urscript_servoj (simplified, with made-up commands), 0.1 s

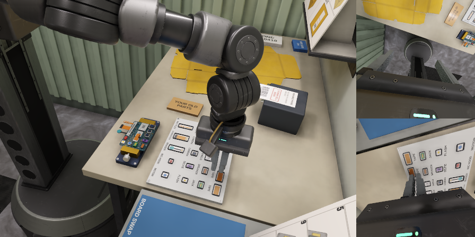R joints 92 18 -121 54 -66 19 44, 656 -285 38, 0 0 -100, -100 8 0, 6. L joints 127 23 -93 133 -74 33 -156, 363 137 308, 0 0 -100, 0 -100 0, 110. Torso joints 717. Base. Camera 637 -710 530, -14 75 -65, 98 21 4
right: servoj([1.6078, 0.3220, -2.1072, 0.9486, -1.1473, 0.3269, 0.7728])
right: rq_move(241)
left: servoj([2.2194, 0.4088, -1.6176, 2.3236, -1.2918, 0.5747, -2.7281])
left: rq_move(0)
set_torso([0.717])
set_base([0.000, 0.000, 0.0000])

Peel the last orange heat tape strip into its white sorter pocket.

right: servoj([1.6615, 0.4403, -2.0535, 1.2929, -1.1601, 0.1998, 0.9586])
right: rq_move(236)
left: servoj([2.2226, 0.4092, -1.6159, 2.3228, -1.2924, 0.5784, -2.7284])
set_torso([0.716])
set_base([0.000, 0.000, 0.0006])
